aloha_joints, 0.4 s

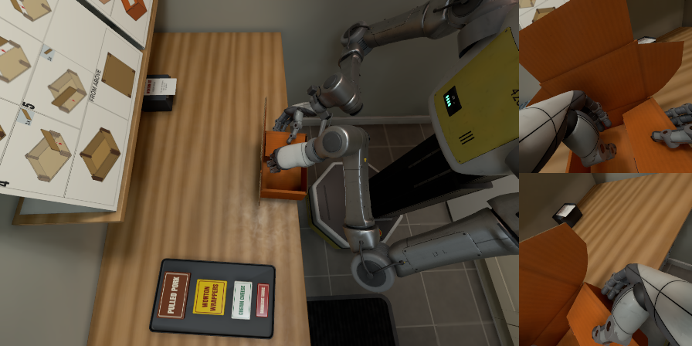R joints 20 40 -57 131 3 -81 162, 532 -100 68, 47 71 -52, 44 -70 -56, 58, tips 12 13 134, 25 87 135, 7 87 135, -11 88 132. L joints 38 23 -56 124 13 -104 82, 541 13 110, -2 -17 -99, -99 -11 4, 30, tips 15 -28 134, 25 -73 135, 6 -74 135, -11 -74 131. Torso joints 788. Base. Camera 654 307 814, -4 -34 -94, -100 5 3
[0.661, 0.401, -0.970, 2.167, 0.234, -1.812, 1.438, 0.29, 0.015, -0.028, 0.134, 0.025, -0.073, 0.135, 0.006, -0.074, 0.135, -0.011, -0.074, 0.131, 0.350, 0.704, -0.997, 2.292, 0.057, -1.421, 2.834, 0.56, 0.012, 0.013, 0.134, 0.025, 0.087, 0.135, 0.007, 0.087, 0.135, -0.011, 0.088, 0.132, 0.788, 0.000, 0.000, 0.000]

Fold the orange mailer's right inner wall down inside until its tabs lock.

[0.646, 0.320, -0.968, 2.135, 0.206, -1.775, 1.492, 0.29, 0.015, -0.027, 0.134, 0.025, -0.074, 0.135, 0.006, -0.074, 0.135, -0.011, -0.074, 0.131, 0.351, 0.703, -0.999, 2.290, 0.053, -1.422, 2.833, 0.53, 0.012, 0.016, 0.134, 0.025, 0.088, 0.135, 0.007, 0.087, 0.135, -0.011, 0.088, 0.131, 0.788, 0.000, 0.000, 0.000]
